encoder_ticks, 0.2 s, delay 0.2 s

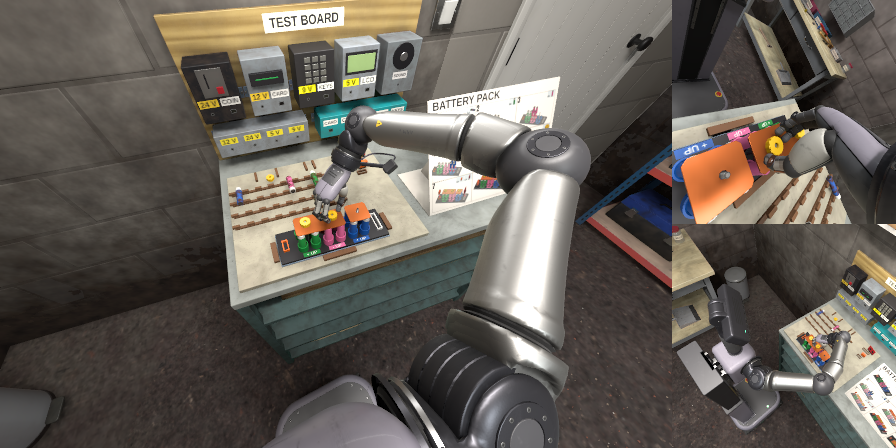R joints 127 52 44 89 151 75 86, 459 -183 950, 0 0 -100, -33 94 0, 28, tips 12 19 104, 20 59 105, 5 59 105, -9 34 55. Torso joints 719. Base. Head -25 52. Camera 119 -34 1385, 56 -26 -79, -42 -91 0
3491,2641,2546,3063,3765,2902,3023,28,12,19,104,20,59,105,5,59,105,-9,34,55,719,0,0,2048,1763,2640

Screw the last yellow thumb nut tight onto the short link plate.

3513,2640,2552,3059,3771,2924,3037,27,12,19,104,20,60,105,5,59,105,-9,34,55,719,0,0,2048,1763,2640
